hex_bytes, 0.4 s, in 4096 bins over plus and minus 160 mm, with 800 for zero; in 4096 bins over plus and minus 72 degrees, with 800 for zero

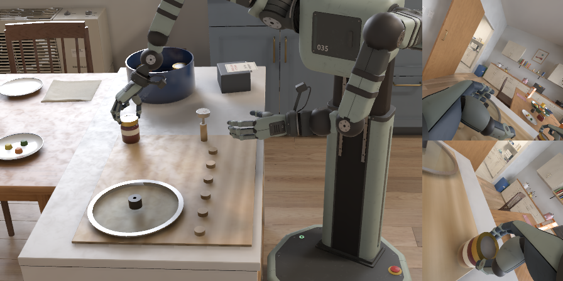R -303 903 1762, -1 100 -2, -90 -1 -43, 50, tips 11 10 104, 20 72 105, 5 72 105, -8 36 47. L 46 739 1409, -71 14 69, 70 1 72, 71, tips 13 2 104, 18 -81 105, 3 -81 105, -11 -82 102. Base. Camera 1792, -2 49 87, 100 5 0

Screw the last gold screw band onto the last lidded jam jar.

93B7B35EC8047FE6EA90F8008008008008008008008008008008008008028028058008008001F8800800800800800800800800800800800800800800800
